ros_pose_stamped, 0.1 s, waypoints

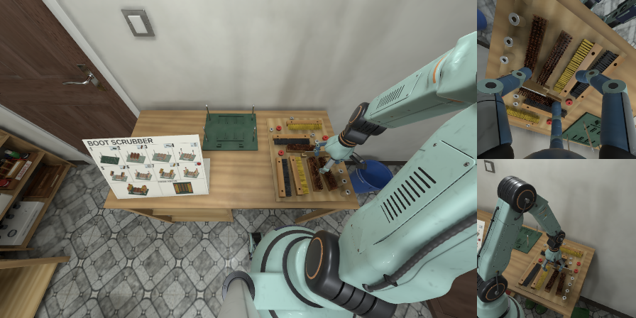R 333 -145 158, -1 1 -100, 0 100 1, 75, tips 0 -52 146, 37 21 147, -37 21 147. Base. Head 0 62. Camera 34 210 741, 47 0 -88, 0 -100 0
pose: {position: {x: 0.3330, y: -0.1452, z: 0.1581}, orientation: {x: 0.000, y: -1.000, z: -0.003, w: 0.003}}
gripper: {position: 0.0753}
thumb: {thumb_x: 0.0000, thumb_y: -0.0520, thumb_z: 0.1464}
index: {index_x: 0.0367, index_y: 0.0214, index_z: 0.1466}
middle: {middle_x: -0.0367, middle_y: 0.0214, middle_z: 0.1466}
base: {forward: 0.0000, left: 0.0000, turn_left: 0.000}
head: {pan: 0.001, tilt: 1.082}

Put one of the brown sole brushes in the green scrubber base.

pose: {position: {x: 0.3333, y: -0.1514, z: 0.1247}, orientation: {x: 0.000, y: -1.000, z: 0.000, w: 0.000}}
gripper: {position: 0.0650}
thumb: {thumb_x: 0.0000, thumb_y: -0.0420, thumb_z: 0.1464}
index: {index_x: 0.0327, index_y: 0.0189, index_z: 0.1465}
middle: {middle_x: -0.0327, middle_y: 0.0189, middle_z: 0.1465}
base: {forward: -0.0007, left: -0.0004, turn_left: 0.000}
head: {pan: -0.002, tilt: 1.077}
